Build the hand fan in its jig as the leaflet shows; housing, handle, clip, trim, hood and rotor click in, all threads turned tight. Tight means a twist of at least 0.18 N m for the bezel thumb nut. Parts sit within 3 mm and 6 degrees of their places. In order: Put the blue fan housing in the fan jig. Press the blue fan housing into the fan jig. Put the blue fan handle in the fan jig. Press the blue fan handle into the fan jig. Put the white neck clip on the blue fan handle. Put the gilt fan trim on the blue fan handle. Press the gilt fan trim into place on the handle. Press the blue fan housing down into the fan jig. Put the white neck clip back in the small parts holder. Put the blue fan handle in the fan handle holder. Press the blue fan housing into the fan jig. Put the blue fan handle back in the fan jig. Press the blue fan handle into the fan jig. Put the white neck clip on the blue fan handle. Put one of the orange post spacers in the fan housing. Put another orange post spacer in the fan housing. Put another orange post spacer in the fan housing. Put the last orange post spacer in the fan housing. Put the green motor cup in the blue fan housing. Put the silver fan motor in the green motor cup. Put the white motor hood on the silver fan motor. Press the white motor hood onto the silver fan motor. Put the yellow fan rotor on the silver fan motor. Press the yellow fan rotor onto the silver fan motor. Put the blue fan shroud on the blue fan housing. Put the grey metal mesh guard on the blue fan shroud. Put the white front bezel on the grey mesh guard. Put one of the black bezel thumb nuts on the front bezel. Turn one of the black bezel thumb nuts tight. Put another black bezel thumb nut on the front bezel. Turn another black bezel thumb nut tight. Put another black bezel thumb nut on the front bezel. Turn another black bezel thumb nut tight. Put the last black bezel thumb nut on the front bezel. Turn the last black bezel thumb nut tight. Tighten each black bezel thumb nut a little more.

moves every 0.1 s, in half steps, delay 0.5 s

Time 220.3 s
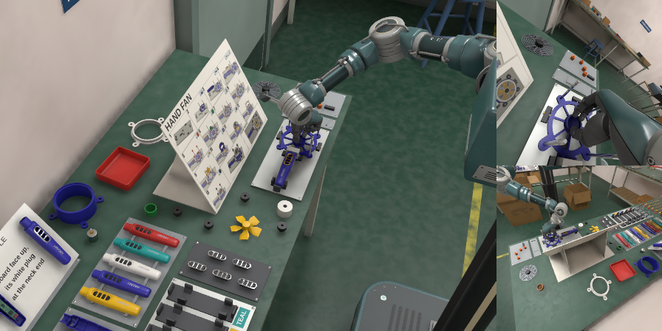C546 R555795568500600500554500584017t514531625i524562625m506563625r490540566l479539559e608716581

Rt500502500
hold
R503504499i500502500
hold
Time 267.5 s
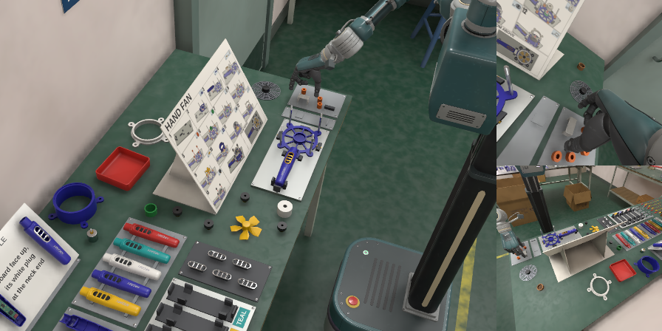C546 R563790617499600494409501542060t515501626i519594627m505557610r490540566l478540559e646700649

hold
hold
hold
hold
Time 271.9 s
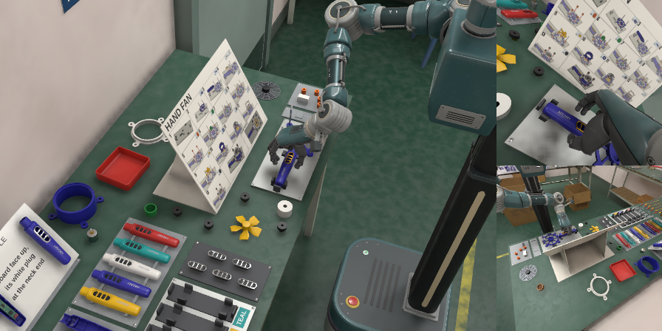C546 R543793537501600499406501535047t515516624i523578625m506577625r490540566l479539559e582718606

hold
Rt500505500i500496500m500496500
hold
Ri500496500m500496500
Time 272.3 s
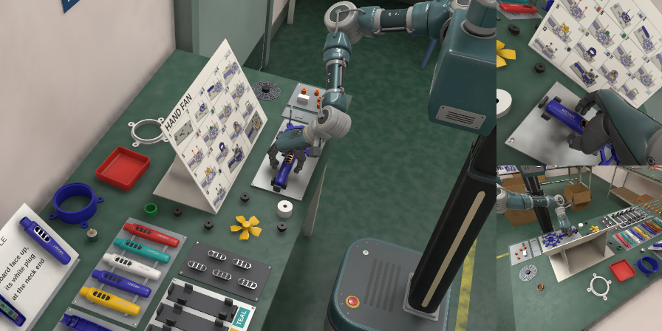C546 R543797537500600500407500536047t515516624i523578625m506577625r490540566l479539559e582720604

Rt500504500i500496500m500496500
Ri500496500m500496500
Rt500503500i500496500m500496500
Rt500504500i500496500m500496500
Ri500496500m500496500
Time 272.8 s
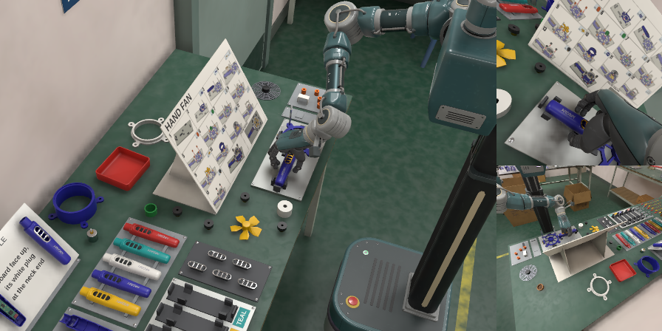C546 R543797537500600500407500536039t515520624i523574625m506574625r490540566l479539559e582720604

Rt500501500i500496500m500496500
Ri500501500m501500500
Rt501512497i500496499m500496498r500501499l500501499
Rt502524493i499491497m500491496r500500497l500500498
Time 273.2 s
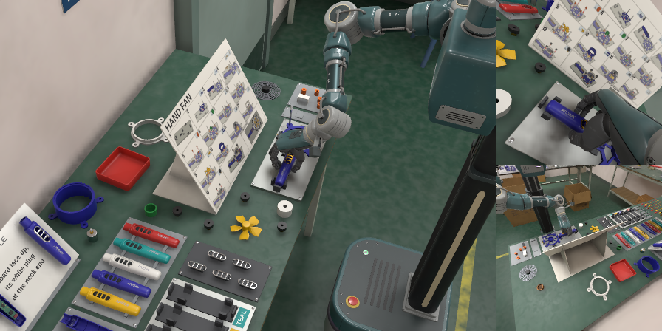C546 R543796537500600500407500536031t515523624i523570625m506569625r490540566l479539559e582720604

Rt503531489i498485495m499486494l501500497
Rr500500497l501500497
R501496498i498485496m499485495r500500497
R501488498r500500497l500500498
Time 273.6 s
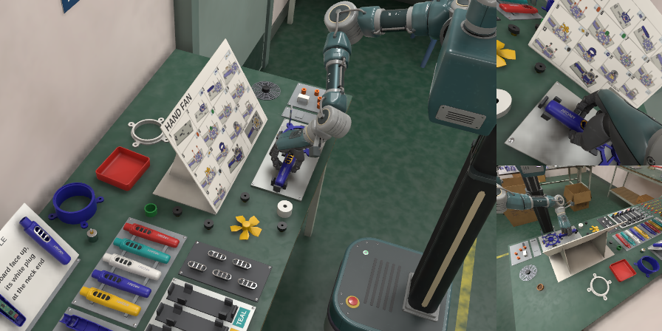C546 R543796537500600500407500536029t515523624i523568625m506568625r490540566l479539559e582720604

R501478498r500500497l500500498
R502470496
R502470496i499485495m500486494r500501497l500501498
R501474498
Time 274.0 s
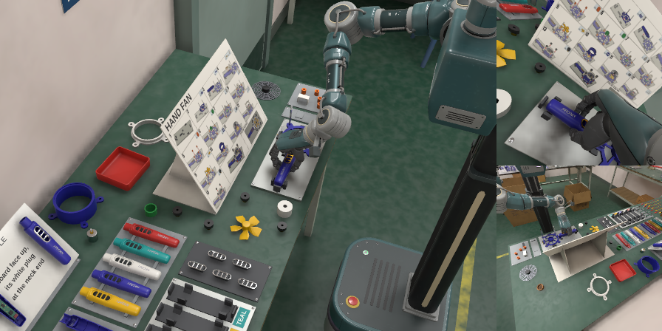C546 R543797537500600500407500536025t515527624i523567625m506567625r490540563l479539556e582720604

R498482499
Rr499501498l500501499
hold
hold
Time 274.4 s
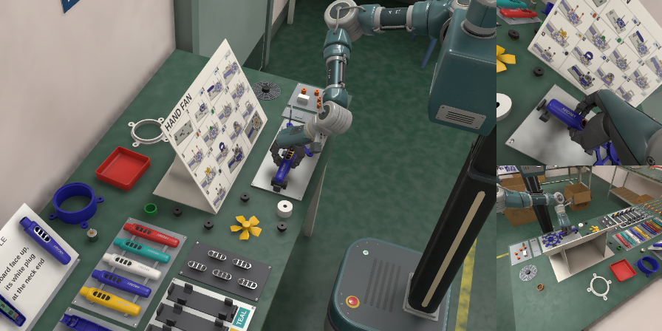C546 R543792536500600500407500536025t515527624i523567625m506567625r490540560l479539554e582718605

Rr500502499l500501499
hold
hold
R503470497e495478507
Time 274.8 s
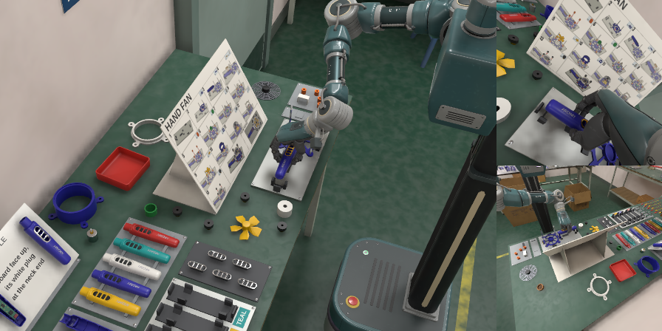C546 R543789537500600500407500536025t515527624i524566625m507567625r490541557l478541552e581716605

R504438502500498500500e494458515
R505412513500488500500e502440536
R513412527500478500500e517434557
R518438540500468500500
R520470550500464500500
R521490552500460500500
R521494552500460500500
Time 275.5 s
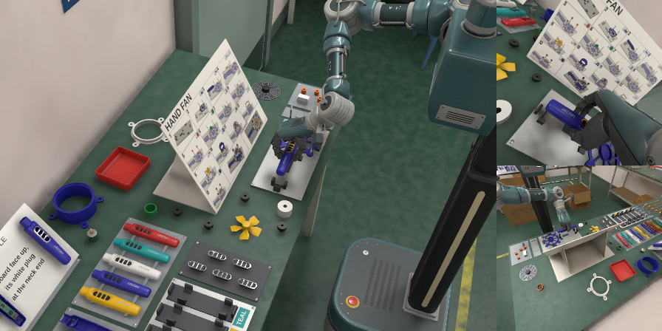C546 R543783537500600500407500536025t515527624i524566625m507567625r490543556l478542551e580712607

R522498551500460500500e569466568
R522498551500460500500
R522498551500460500500
R521498552500460500500
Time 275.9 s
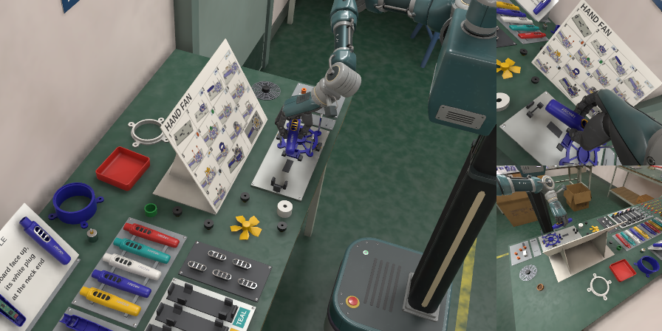C546 R546770544500600500401500516025t515527624i524566625m507567625r490543556l478542551e587701620

R521498552501460498500
R521498552501460498500
R521498552501460498500
R523498553500460500500e560460523
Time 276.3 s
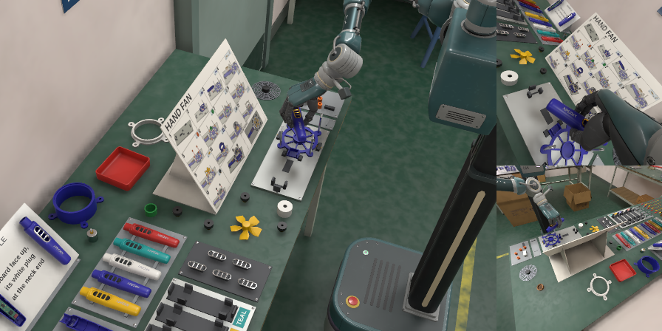C546 R550769556500600500401500487024t515527624i524566625m507566625r490543556l478542551e601695634

R522498551500460500500e555472519
R523498549498460499500e545468512
R519496547500462500500e536466508
R516496544500464500500e537496509
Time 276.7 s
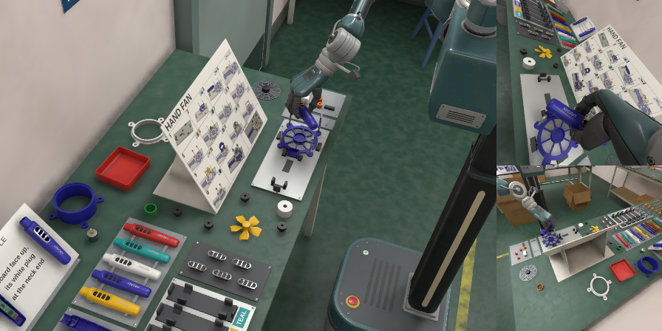C546 R555769567501600500409501459024t515527624i524566625m507566625r490543556l478542551e616688642

R519498543500464500500e548530514
R524500547500462500500e556546517
R525510549500460500500e543544512
R523530549500458500500
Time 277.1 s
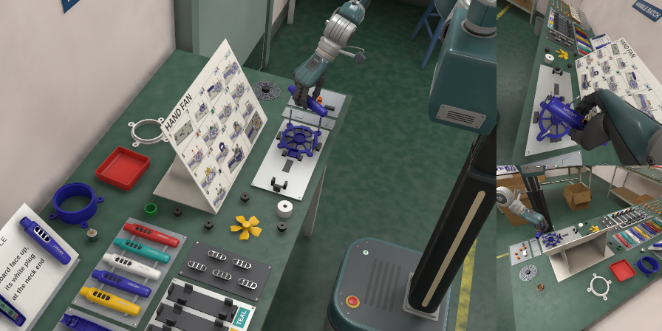C546 R560769578501600499424500435024t515527624i524566625m507566625r490543556l478542551e627681646

R518564536500466500500
R509590521500480500500
R506596507
R503580499e473532493
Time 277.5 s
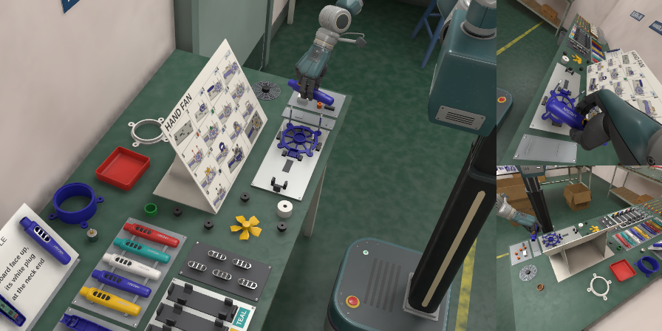C546 R563768588500600499442500418024t515527624i524566625m507566625r490543556l478542551e636684649

R501554498
R501534498
R501518498
R502506496
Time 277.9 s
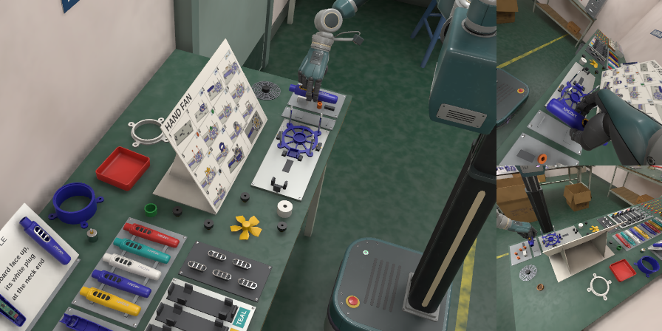C546 R567780596501600499462499408024t515527624i524566625m507566625r490543556l478542551e637692649

hold
hold
R501498498500498500500
hold
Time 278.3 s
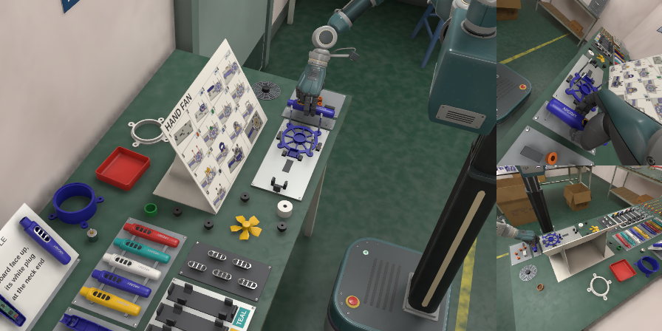C546 R567793597501600499463499407024t515527624i524566625m507566625r490543556l478542551e633698648

hold
R501506498
R501512498501500503500
R501514498
R502514496
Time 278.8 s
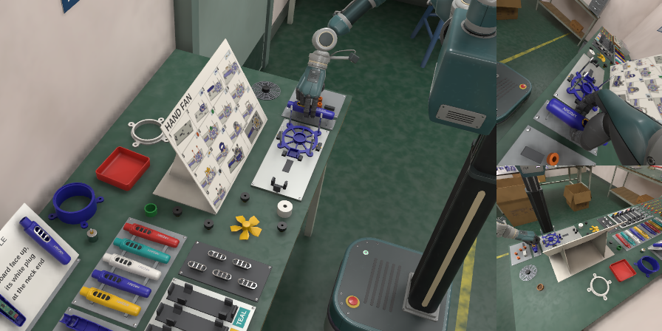C546 R567794597501600499463499407024t515527624i524566625m507566625r490543556l478542551e632698648

R502512496
R501510498501500503500
R501506498
hold
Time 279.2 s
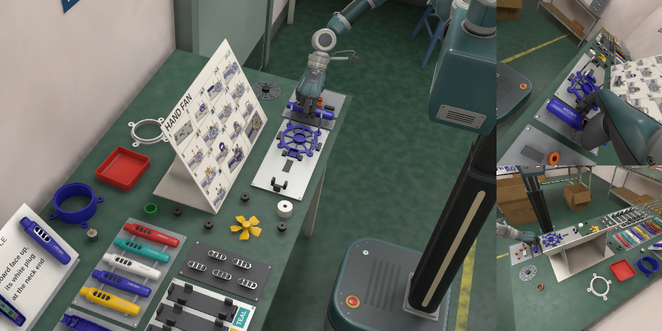C546 R567796597500600499463499407024t515527624i524566625m507566625r490543556l478542551e632699647

hold
Rt503521493i498490497m499489496
Rt501507498i499496499m500496499
Rt500499500i500501500m500501500
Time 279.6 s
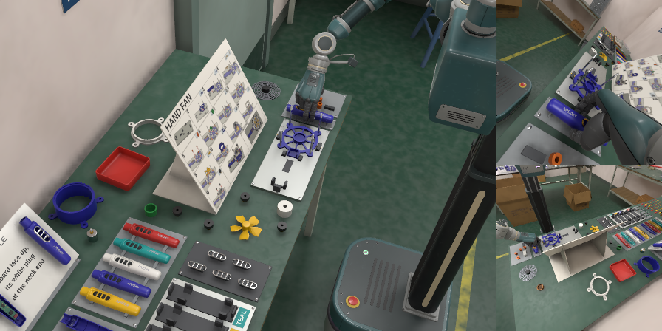C546 R567798597499600499464499407024t515527624i524566625m507566625r490543556l478542551e632701647

Rt500499500
Rt500499500i500502500m500502500
Rt500499500i500502500m500502500
Rt500494500i500506500m500506500r500499501l500499501
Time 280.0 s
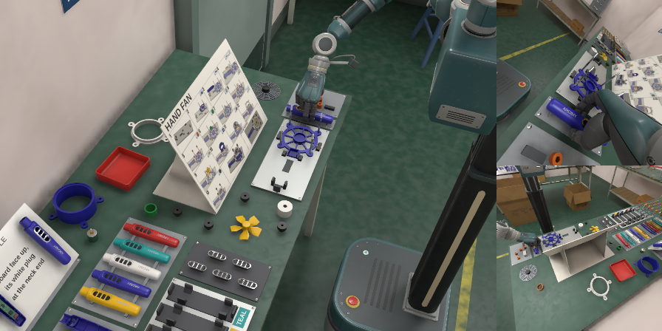C546 R567799597499600500463499407024t516527624i523566625m507566625r490543556l478542551e632701647

Rt500493500i500507500m500506500r500499502
Rt500495500i500505500r500498506l501498505
Rr500499504l501499503
Rl501499506
Rr500498503
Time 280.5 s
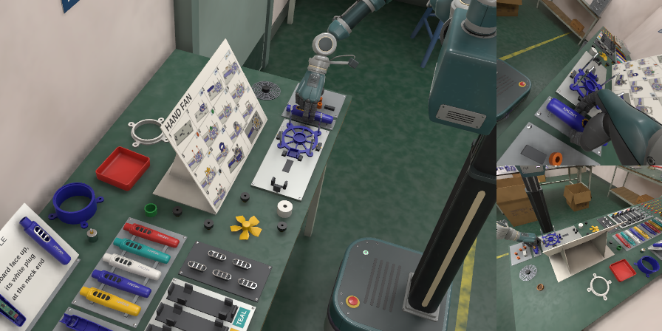C546 R567799597499600500463499407029t516524624i524568625m507569625r490543556l478542551e632701647

Rm499501500r500498503l500499504
Rr500499503l500500502
hold
R501496498r500501501
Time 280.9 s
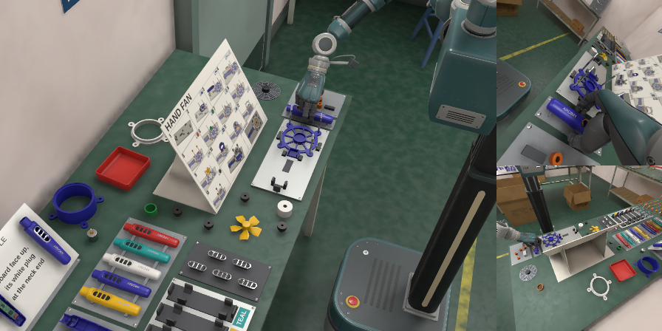C546 R567799597499600500463499407041t515519624i524575625m507575625r490541561l478540555e632701647

R503480499r500501501
R503462499r500501501
R501456498r500500501
R502462496
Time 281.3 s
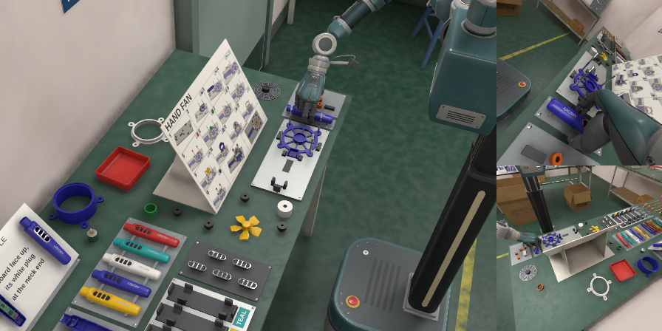C546 R567799597499600500463499407042t515518624i524575625m506575625r490539564l478539559e632701647

R502474496
R501482498e504490502
R502490496e500492500
hold
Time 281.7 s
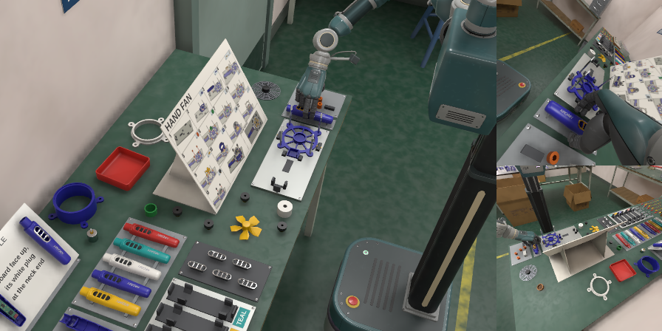C546 R567794597498600500463499407042t515518624i524575625m506576625r490540565l478539560e633699648

hold
R501500498
hold
hold
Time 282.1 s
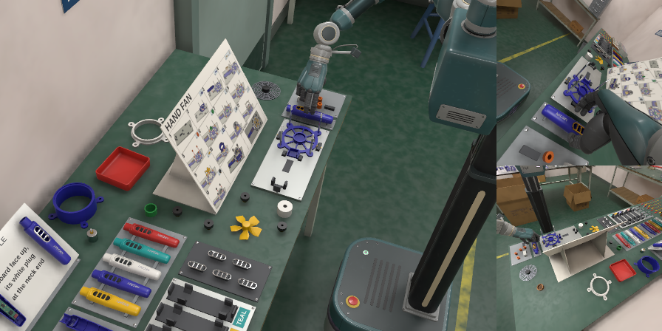C546 R567789597499600500463499407042t515518624i524575625m506576625r490540566l478539560e635696648

hold
R493486475500502500500t500495500i500506500m500505500
R485472453501506498500
R477460430501510498500e456474490
R476454418501512498500
R474450413500512500500e449472487
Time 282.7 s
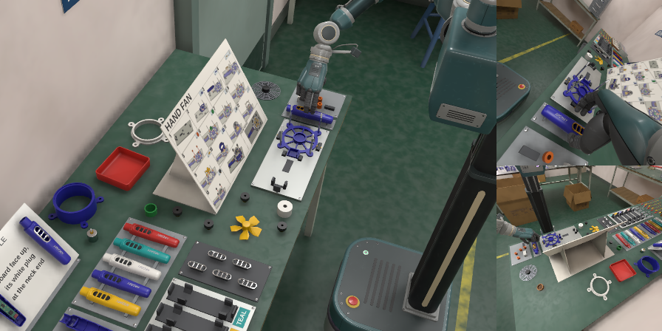C546 R567789597499600500463499407042t515518624i524575625m506576625r490540566l478539560e635696648

R476452418500512500500e452474484
R480462433500510500500
R485470448500508500500
R491482464
